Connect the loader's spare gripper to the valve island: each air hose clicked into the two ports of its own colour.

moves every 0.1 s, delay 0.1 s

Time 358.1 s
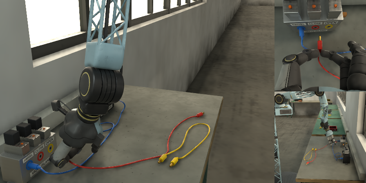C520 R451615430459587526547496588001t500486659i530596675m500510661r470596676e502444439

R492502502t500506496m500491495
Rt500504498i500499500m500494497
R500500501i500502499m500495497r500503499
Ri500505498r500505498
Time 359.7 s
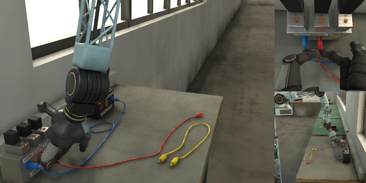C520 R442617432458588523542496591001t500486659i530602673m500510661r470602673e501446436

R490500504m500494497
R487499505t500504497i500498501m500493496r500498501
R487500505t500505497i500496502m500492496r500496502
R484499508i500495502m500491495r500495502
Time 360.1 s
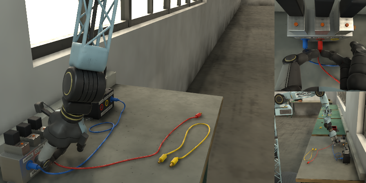C520 R440617433459588522542497591001t500486658i530602673m500511661r470601673e500446435

R481499510t500505498i500495502m500489495r500496502
R479499511t500506498m500488494r500497502
R481499508
R482498508t500505499i500499501r500498501
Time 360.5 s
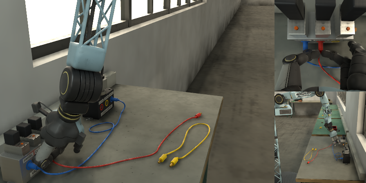C520 R438617433459589522541497591002t500488656i530596675m500513661r470597675e500447434

R487498507
R492498506
R496498504
R499498503
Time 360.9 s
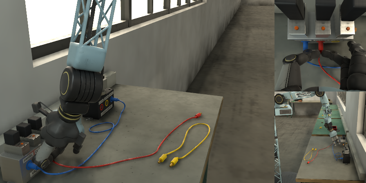C520 R438617433458588522541497591002t500488656i530595676m500513661r470594676e500447435

R500499502
R501499501m500487493
hold
hold
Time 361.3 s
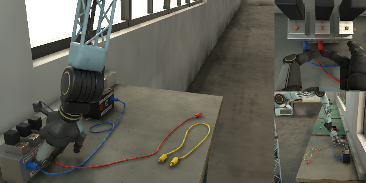C520 R439617433458588523542496591001t500487657i530595676m500511662r470594676e500446435

Rt500504498i500499500m500491495
Rt500502499i500501499m500493496r500501499
R500500501t500501499i500504498m500495496r500504498
R499500501t500497500i500515492m500501498r500515492
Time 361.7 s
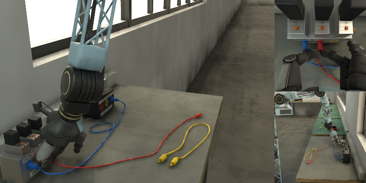C520 R439617433458588523542496591001t500487658i530595676m500511662r470595676e500446435

Rt500492501i500522487m500507499r500522487
R500500500t500491501i500520487m500510500r500519488
R501495499500501500500t500490501i500515489r500515489
R503488498500502500500t500492501i500510492m500504500r500510492
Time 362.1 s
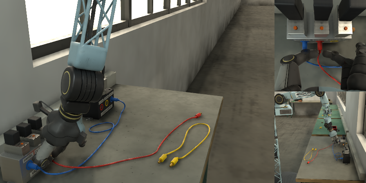C520 R439616434458588523542496591014t500481658i530617663m500518660r470617663e500446435

R505482499500505501500t500496500
R509480501501510501500t500499500
R515483506502514502500t500501500
R521487511503516503500
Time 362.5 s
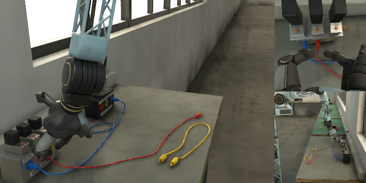C520 R441609434460587528551497586021t500476658i530625657m500520660r470624657e501440434

R529493517504516505500
R533496522506515506500t500501500
R536499524506514506500
R537500525506513505500e507510517
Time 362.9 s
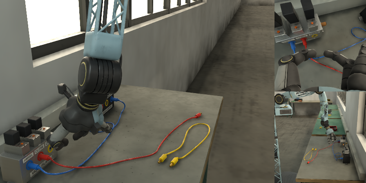C520 R455606443461581543571496570020t500477658i530625657m500520660r470624657e504439438

R539501527506513504500e507511517
R539502528506513504500
R538502527506514503500
R538502526505514502500
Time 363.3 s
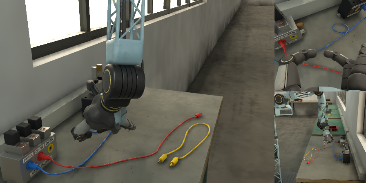C520 R469606453465576554582496558020t500477658i530625657m500520660r470624657e506442444

R538501526504514501500
R538501527503515501500
R537501527503516501500
R536501526502516500500
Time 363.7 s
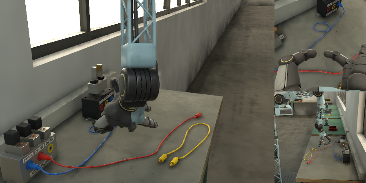C520 R486607464476573564592496539020t500477658i530625657m500520660r470624657e509445450

R535500526501515499500
R535500527500515499500
R536501527499516499500
R536501526499516499500
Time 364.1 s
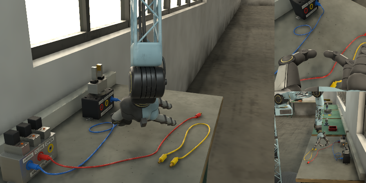C520 R503607476493573568599495515020t500477658i530625657m500520660r470624657e516446458

R535500526499516499500
R535500527498516500500e523496524
R536501527497515500500
R537501528496514500500
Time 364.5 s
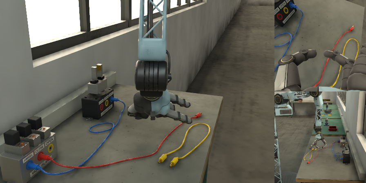C520 R518608488509574566600495493020t500477658i530625657m500520660r470624657e525444468

R536502528495514500500
R537502528495514500500
R538502529494514501500
R537502529494514501500
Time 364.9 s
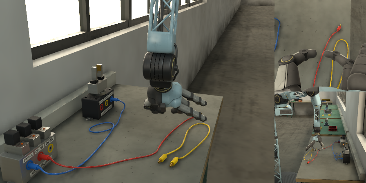C520 R532609497520578559597494476020t500477658i530625657m500520660r470624657e533442475

R536502528494514502500
R535503527494514502500
R534503526494515503500e536495520
R531504524494516503500e534498518
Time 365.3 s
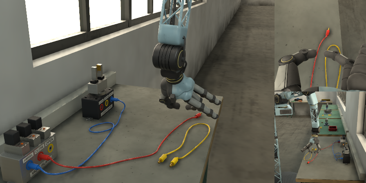C520 R547610509528583547590494457020t500477658i530625657m500520660r470624657e547439484

R524505520495516502500e528501515
R517506515496515501500e520503511
R511506510498512501500
R507507507499508501500
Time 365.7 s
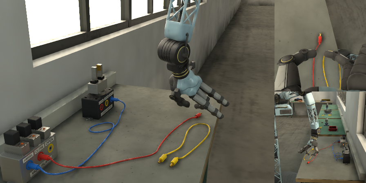C520 R557612516535587535579493438020t500477658i530625657m500520660r470624657e559439490

R504506504500505500500
hold
hold
R500500500
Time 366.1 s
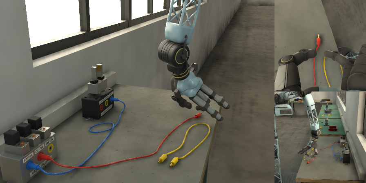C520 R559614518537587532575493434020t500477658i530625657m500520660r470624657e561442492

hold
R501504502
R503510505
R506518509500501500500
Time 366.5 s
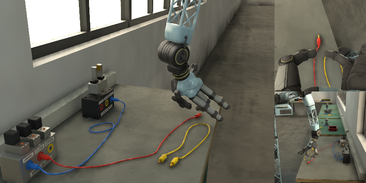C520 R559616519537587532575493434020t500477658i530625657m500520660r470624657e561443492

R508523511
R507523509500501500500
R504518504
R500512501t500503500m500496500
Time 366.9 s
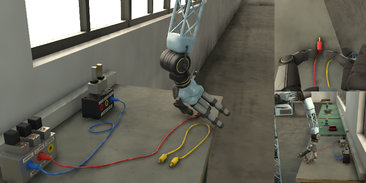C520 R562624522538587532573493432020t500477658i530625657m500520660r470624657e562451494

R499508499t500505500m500495500
R499504500m500495500
Rt500504500m500495500
Rm500495500
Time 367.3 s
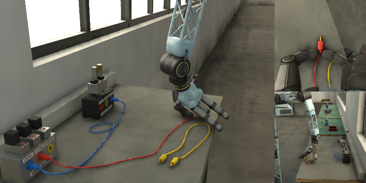C520 R561627522537587532574493433011t500481657i530625657m500515660r470624657e561454494

Rt500503501m500495500
Rt500503501m500495500
Rt500504501m500500499
Rt500504500m500501499
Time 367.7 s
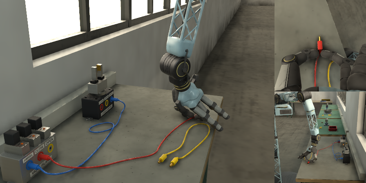C520 R561627522537587532574493433004t500484658i530625657m500511661r470624657e561454494

R501502499t500501499i500499501m500496498r500499500
Rt500501498i500497503m500493497r500495504
Ri500495505r500493506
R500499499i500494505
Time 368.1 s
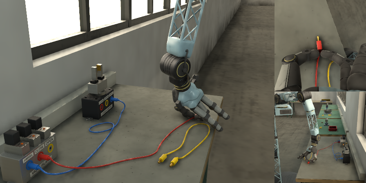C520 R562627522537587532574493433002t500485657i530623658m500511660r470621659e561454494

R500495499i500495504r500493505
R499488498m500495498r500493505
R498480497i500499501m500495498r500492505
R497477497t500502499i500499500r500493505
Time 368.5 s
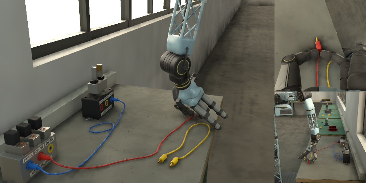C520 R561622522537587532574493433001t500485657i530614666m500509660r470612667e561450493

R497480496i500499500r500493505
R498487497i500499501r500494504
Ri500494504
Ri500494504
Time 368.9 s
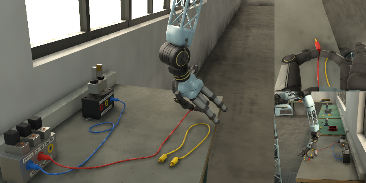C520 R560617520537587532574493433001t500485657i530612667m500509660r470604672e561444492

Ri500497502r500498501
Ri500498501
R501503501i500498501
R502509502
R503515503i500498501
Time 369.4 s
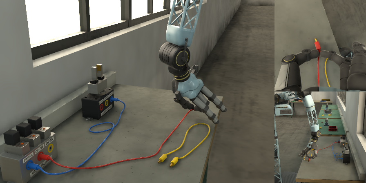C520 R561617521538587532574493433001t500485657i530607670m500509660r470603672e561445492

R503519503i500498501
R502519502i500498501e502518504
R501515501i500498501
R500510500t500501500i500500499m500497499r500499500
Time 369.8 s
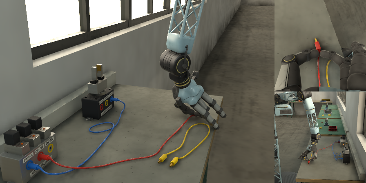C520 R562625522538587531574492433001t500485657i530604672m500509660r470606671e562453494

Rt500498500i500509494m500503499r500505496
Rt500494501i500518488m500509500r500506496
Rt500493501i500518487m500511500r500508495
Rt500493501i500512491m500509501r500508494
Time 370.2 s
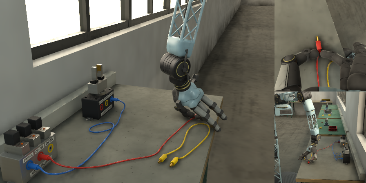C520 R562627522538587531574492433009t500482657i530616664m500514659r470613666e561454494

Rt500494501r500511491
Rt500495501r500508493
Rr500505496
R500497500
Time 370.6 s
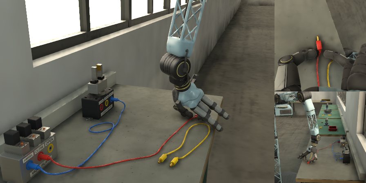C520 R562627522538587532574493433020t500477657i530625657m500520660r470623658e561454494

R500493500
R500486500t500500501
R500481500t500502500
R500479500
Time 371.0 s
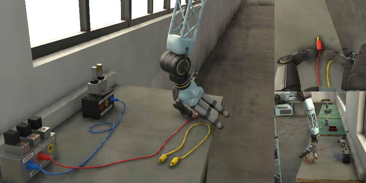C520 R562623522537587532574493433022t500475658i530625657m500520660r470625657e562449494

R500481500
R500485500
R500488500
R500493500
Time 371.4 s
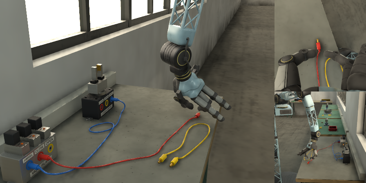C520 R562616522537587532574493433021t500477658i530625657m500520660r470625657e563444493

hold
hold
R501507500500496500500
R502515500500492500500
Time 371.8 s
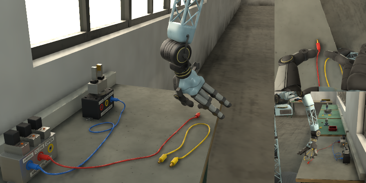C520 R562614522538587532574493433021t500477658i530625657m500520660r470625657e563442492

R502521499500489500500
R502523500500488500500e500518504
R502520500500492500500
R501516500t500501500m500498500
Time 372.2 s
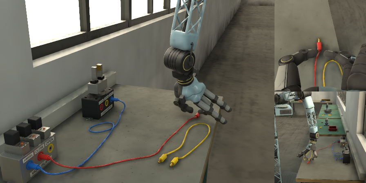C520 R562622522533587536582492444021t500477658i530625657m500521660r470625657e561448493

R499510500t500505500m500495500
R500506500
R501502500t500504500m500495500
Rt500503500m500495500
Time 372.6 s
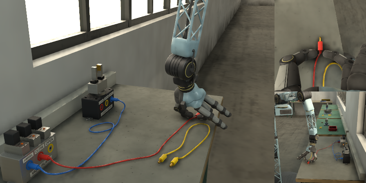C520 R562627522532587537584493446014t500480658i530625657m500517660r470625657e561453494

R501502499500499500500t500503500m500495500
R500501499t500503501m500495500
R501501499500500500500t500498501m500499500
Rt500501500i500499501m500496498r500498502
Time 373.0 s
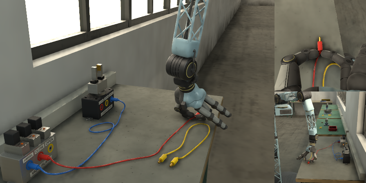C520 R562627522531587538584493446006t500483657i530625657m500512660r470625657e562453494

Rt500504498i500495504m500492495r500493506
Rt500506497i500491507m500490494r500493506
Rr500492506
Ri500492506r500492506
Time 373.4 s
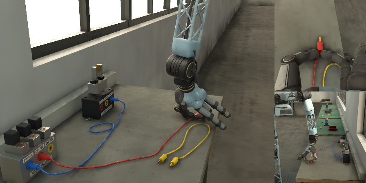C520 R562627522531587538584493446005t500483657i530618663m500511660r470619662e562453494

R500497499i500492505r500492506
R500492499i500492505r500492505
R499484498t500505498i500492505m500491496r500492505
R499478496t500503499i500492505m500494497r500492505
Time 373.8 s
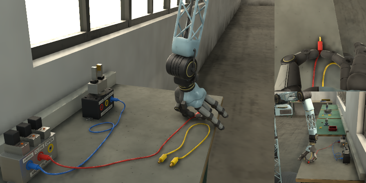C520 R562626522531587538584493446005t500483657i530609668m500511660r470610668e562451494

R498478496i500492505m500495498r500492504
R498483496r500496502
R498491498i500498501
R500497499i500501499
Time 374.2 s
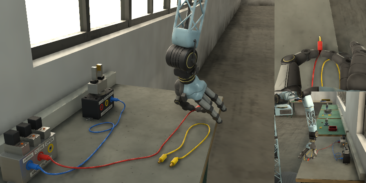C520 R561617521531587538584493446005t500483658i530601674m500511660r470601674e562443492

hold
hold
hold
R499496499500497499500
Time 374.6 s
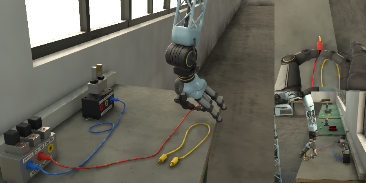C520 R561617521531587538584493446005t500483658i530602673m500511660r470601673e561443492

R498493499500494498500i500501500r500501499
R496492499500490497500
R493493499501487496500
R487493498503484494500m500494497
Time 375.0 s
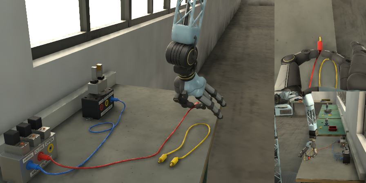C520 R560614520530586541589490455005t500483658i530603673m500511660r470602673e560441491

R481492498506483493500t500504498i500497501m500493496r500498501
R477492497507483493500i500496502m500492496r500496502
R475493497508483494500t500505497i500495502m500491495r500495503e473505486
R473493498508483495500t500506497i500495502r500495502e476507487
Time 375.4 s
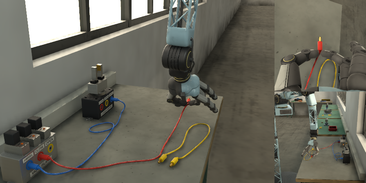C520 R552611520526580554596484477005t500483658i530600674m500511660r470599674e550441486

R472494498508483495500m500489494r500497502e475507486
R472495497507483495500r500498501e476507486
R472496497506482495500
R473497498506482496500t500507497i500499501
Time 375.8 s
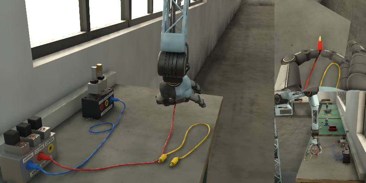C520 R539608519515572568597478503004t500483658i530596675m500511661r470595676e538444479

R474498499505482496500
R473499498503481496500
R473499499503481496500
R473499499502481496500
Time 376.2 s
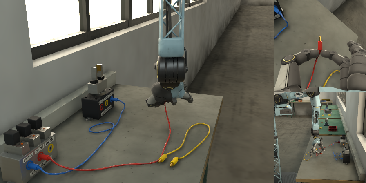C520 R528608519501568573593472524004t500483658i530595676m500511661r470595676e533445475

R472501499501482496500
R471502499500482495500
R470503499500482494500
R467504499498482493500
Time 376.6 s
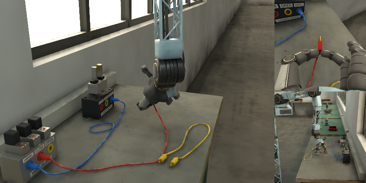C520 R515609519485568572579464550004t500483658i530595676m500511661r470595676e527446470

R465506499497483493500
R464507500496485491500
R464509500496485490500
R465509500497485490500
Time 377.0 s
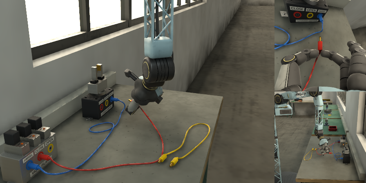C520 R502611519479572566563459566004t500483658i530595676m500511661r470595676e523446466

R469509501499485491500
R474508503501485493500
R479507505501487495500
R483506506501491498500
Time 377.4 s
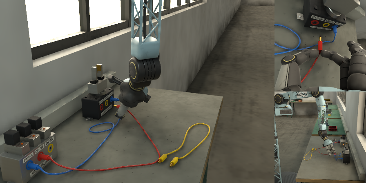C520 R490615520474576560542453577004t500483658i530595676m500511661r470595676e517448461

R486505505501495500500
R492503503t500506497m500490495r500499500
Rt500504498m500493496
Ri500502499m500494497r500503499
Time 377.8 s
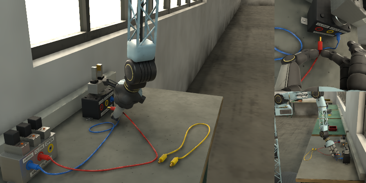C520 R485617521471575559536451579004t500483658i530595676m500511661r470594676e516451460

Ri500505498r500505498
Ri500506497r500506498
R499500500r500504498
R492500501500499500500
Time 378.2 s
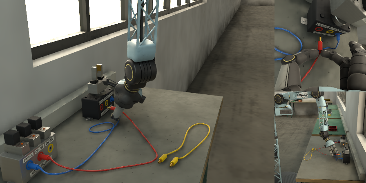C520 R485617521471575559537452579004t500483658i530600674m500511661r470600674e516451460

R486500502
R485500503i500502499r500502499
R487499503
R491499502
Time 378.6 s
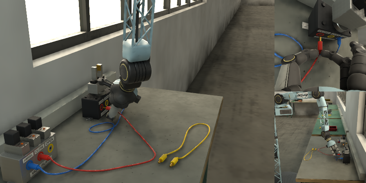C520 R479617523471575559536452580004t500483658i530602673m500511661r470602673e514452459

R495499501
R498500501
R499500501500499500500
hold
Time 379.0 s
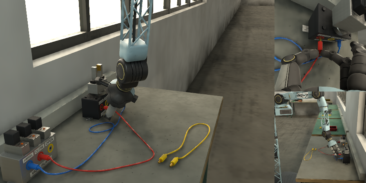C520 R478617523471575559536452580004t500483658i530602673m500511661r470602673e514453458

hold
R497499501
R493499503500499499500
R490499504
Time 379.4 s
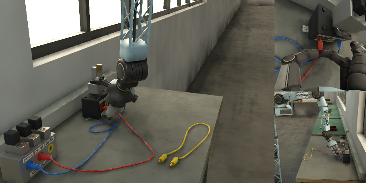C520 R477617523470575559535452580004t500483658i530602673m500511661r470602673e514453458

R487499504500499500500t500505498i500498501m500492496r500497501
R487500504t500505497i500496502r500495502
R484499505t500506497i500495502m500490495r500495502
R481499506i500495502r500496502
